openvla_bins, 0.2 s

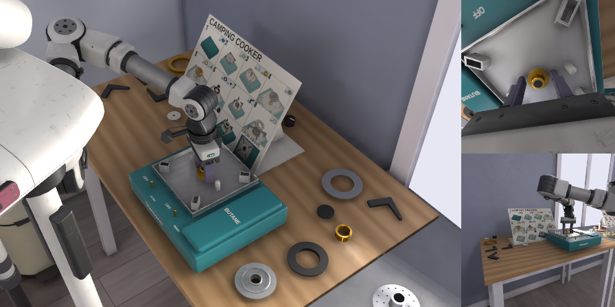R -68 45 1389, 1 72 70, -39 -64 66, 52. Base. Camera 1089, -1 -72 -70

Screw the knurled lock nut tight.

128 128 128 127 68 70 119 128 128 128
